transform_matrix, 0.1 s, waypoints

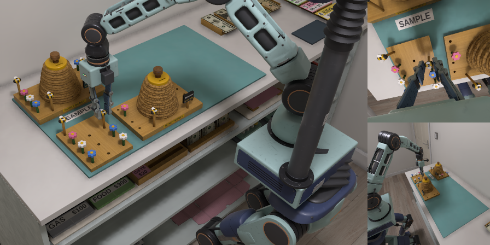R 492 334 96, 0 0 -100, 0 -100 0, 24. Base. Camera -430 917 1021, 52 -53 -67, -68 -73 5
matrix: 1.000 -0.003 -0.002 0.492 -0.003 -1.000 0.001 0.334 -0.002 -0.001 -1.000 0.096; gripper: 0.024
base: 0.000 0.000 0.000

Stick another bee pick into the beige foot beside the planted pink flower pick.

matrix: 1.000 -0.016 0.003 0.493 -0.016 -1.000 -0.001 0.331 0.003 0.001 -1.000 0.117; gripper: 0.014
